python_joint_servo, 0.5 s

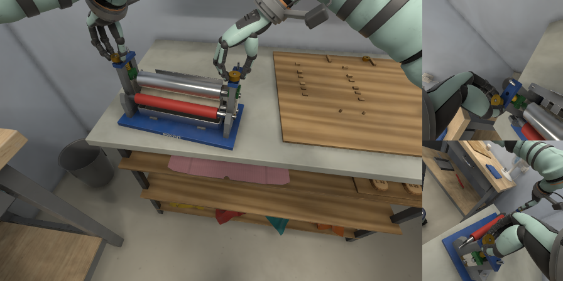R joints 104 46 -55 72 144 -99 -9, 590 -49 176, -1 -2 -100, -3 100 -2, 20, tips 12 24 105, 18 57 106, 3 56 106. L joints 120 52 -85 74 119 -131 152, 667 222 177, 3 1 -100, -47 -88 -2, 20, tips 13 -21 104, 17 -54 106, 3 -53 105. Torso joints 127. Base. Head 0 34. Camera 233 0 403, 62 0 -78, 0 -100 0
right.servo_j([1.824, 0.808, -0.960, 1.262, 2.509, -1.732, -0.155])
right.gripper.move(0.020)
right.move_thumb(0.012, 0.024, 0.105)
right.move_index(0.018, 0.057, 0.106)
right.move_middle(0.003, 0.056, 0.106)
left.servo_j([2.095, 0.902, -1.482, 1.289, 2.078, -2.284, 2.648])
left.gripper.move(0.020)
left.move_thumb(0.013, -0.021, 0.104)
left.move_index(0.017, -0.054, 0.106)
left.move_middle(0.003, -0.053, 0.105)
torso.move(0.127)
base.move(0.000, 0.000, 0.000)
head.move(0.000, 0.601)

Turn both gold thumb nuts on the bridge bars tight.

right.servo_j([1.961, 0.992, -1.199, 1.669, 1.954, -1.377, 0.885])
right.gripper.move(0.002)
right.move_thumb(0.015, 0.037, 0.100)
right.move_index(0.017, 0.046, 0.103)
right.move_middle(0.003, 0.049, 0.104)
left.servo_j([1.826, 1.147, -1.097, 1.568, 1.726, -1.729, 1.551])
left.gripper.move(0.003)
left.move_thumb(0.013, -0.034, 0.102)
left.move_index(0.018, -0.044, 0.103)
left.move_middle(0.003, -0.051, 0.104)
torso.move(0.125)
